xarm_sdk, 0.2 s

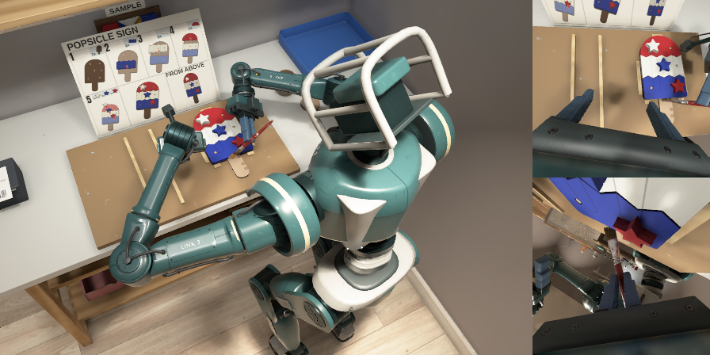R 392 58 102, -84 44 -32, -14 -74 -65, 11. L 428 255 148, 46 -20 -87, -41 -91 -1, 93. Base. Camera -318 565 1158, 44 -36 -82, -59 -81 4
right.set_servo_cartesian([392.4, 58.0, 101.6, -116.1, 43.4, 43.8])
right.set_gripper_position(84)
left.set_servo_cartesian([428.2, 254.6, 148.3, -179.6, -30.1, -24.1])
left.set_gripper_position(720)
base.move(0.0, 0.0, 0.0)

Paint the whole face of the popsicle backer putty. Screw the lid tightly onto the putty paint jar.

right.set_servo_cartesian([390.6, 45.5, 100.6, -116.5, 43.8, 43.6])
right.set_gripper_position(0)
left.set_servo_cartesian([428.3, 254.7, 148.2, -179.6, -30.1, -24.1])
base.move(0.0, 0.1, 0.0)
